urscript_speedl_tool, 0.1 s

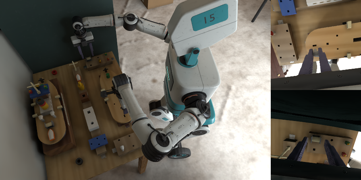R -326 928 884, 0 100 0, 92 0 38, 58. L -55 890 446, 2 100 -1, -38 1 92, 17. Base. Camera 1011, 0 84 54, 100 0 0

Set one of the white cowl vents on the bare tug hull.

speedl(in_tool([0.000, 0.000, 0.000, 0.00, 0.00, 0.00]), a=5) # right
rq_move(140) # right
speedl(in_tool([-0.035, 0.216, -0.010, 0.00, 0.00, 0.00]), a=5) # left
rq_move(255) # left
set_base([0.000, 0.000, 0.00])
